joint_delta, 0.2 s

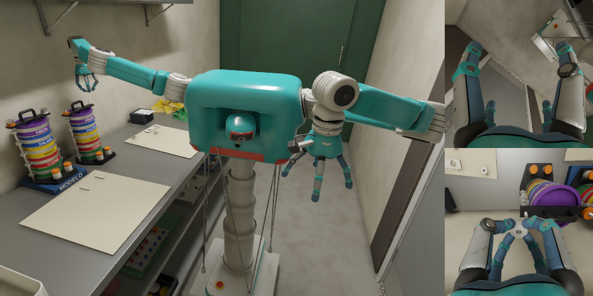R joints 99 90 93 53 -109 -96 -79, -37 -815 345, -1 0 -100, 69 -72 -1, 21, tips 0 -16 122, 16 0 123, 0 19 123, -19 0 123. L joints 80 69 -48 110 -75 108 -28, 408 278 340, 0 0 -100, 0 -100 0, 126, tips 0 73 123, 73 0 123, 0 -73 123, -73 0 123. Torso joints 478. Base. Camera 959 226 696, -83 -28 -47, -32 95 0

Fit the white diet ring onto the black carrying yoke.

R485510555461483523540485t499508496i488502494m497481490r519502491 B500500500
